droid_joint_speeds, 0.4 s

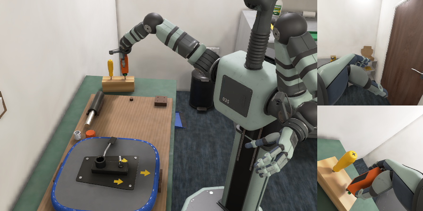R joints 142 48 -64 78 12 -13 40, 163 -798 182, -3 -9 -100, -40 -91 9, 66, tips 13 -2 104, 17 77 105, 3 77 105, -11 77 102. L joints 170 -18 -66 144 -69 19 31, 434 309 469, 75 -47 -47, -61 -76 -23, 81, tips 13 10 103, 18 -89 104, 3 -89 105, -11 -90 102. Torso joints 762. Base. Camera 944 594 992, -49 -65 -58, -81 59 2

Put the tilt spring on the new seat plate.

[0.27, -0.32, -0.22, 0.09, -0.04, -0.26, -0.06, 0.20, 0.000, 0.002, 0.000, 0.000, 0.000, 0.000, 0.000, 0.000, 0.000, 0.000, 0.000, 0.000, 0.00, 0.00, 0.00, 0.00, 0.00, 0.00, 0.01, 0.00, 0.000, 0.000, 0.000, 0.000, 0.000, 0.000, 0.000, 0.000, 0.000, 0.000, 0.000, 0.000, 0.000, 0.000, 0.000, 0.000]
